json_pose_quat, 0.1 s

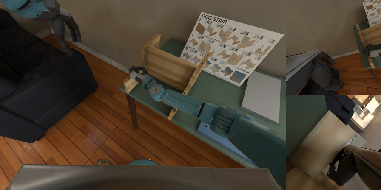R 633 35 917, 100 -5 -5, 5 100 3, 0, tips 19 37 106, 19 54 108, 6 45 63. L 494 244 1137, -1 0 -100, -100 -1 1, 59, tips 16 -9 124, 21 -83 125, 4 -83 125. Base. Camera 133 1 1369, 56 1 -83, 2 -100 0
{"right": {"position": [0.633, 0.035, 0.917], "rotation": [0.687, 0.028, 0.726, -0.006], "gripper": 0.000, "thumb": [0.019, 0.037, 0.106], "index": [0.019, 0.054, 0.108], "middle": [0.006, 0.045, 0.063]}, "left": {"position": [0.494, 0.244, 1.137], "rotation": [0.004, 0.710, -0.705, -0.006], "gripper": 0.059, "thumb": [0.016, -0.009, 0.124], "index": [0.021, -0.083, 0.125], "middle": [0.004, -0.083, 0.125]}, "base": [0.000, 0.000, 0.000]}

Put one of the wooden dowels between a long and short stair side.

{"right": {"position": [0.633, 0.035, 0.915], "gripper": 0.001, "thumb": [0.020, 0.044, 0.103], "index": [0.021, 0.046, 0.102]}, "left": {"thumb": [0.015, -0.009, 0.124]}}
